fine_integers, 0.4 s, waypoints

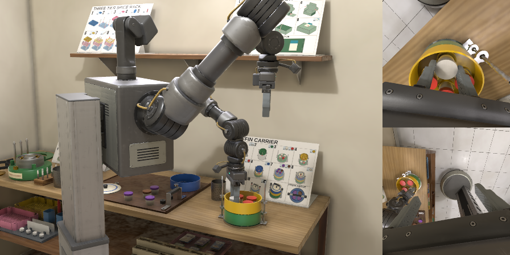R 414 -263 515, 0 0 -100, -64 -77 0, 110. L 517 48 105, 0 0 -100, 32 95 0, 41. Camera -431 -1314 715, 47 86 -19, 88 -48 0
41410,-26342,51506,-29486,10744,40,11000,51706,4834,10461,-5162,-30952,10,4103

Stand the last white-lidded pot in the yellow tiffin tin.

41363,-26361,51506,-29485,10744,38,11000,51644,4885,9451,-5135,-30986,11,3116
